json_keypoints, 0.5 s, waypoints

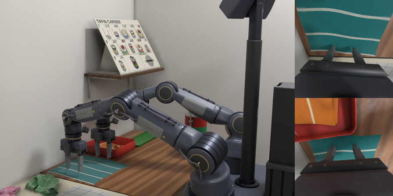R 655 -46 37, 0 0 -100, -100 6 0, 55. L 667 152 37, 0 0 -100, -100 6 0, 56. Base. Camera -327 1354 625, 46 -87 -18, -88 -47 1
{"right": {"points": [654.9, -46.4, 156.7, 692.3, -48.2, 36.6, 617.1, -43.8, 36.7]}, "left": {"points": [666.3, 151.9, 156.7, 628.6, 154.3, 36.6, 704.6, 149.7, 36.7]}, "base": [0.0, 0.0, 0.000]}

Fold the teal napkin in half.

{"right": {"points": [653.9, -46.0, 133.1, 691.4, -47.8, 13.0, 616.2, -43.3, 13.1]}, "left": {"points": [665.8, 151.6, 133.4, 628.3, 154.1, 13.3, 704.3, 149.4, 13.5]}}
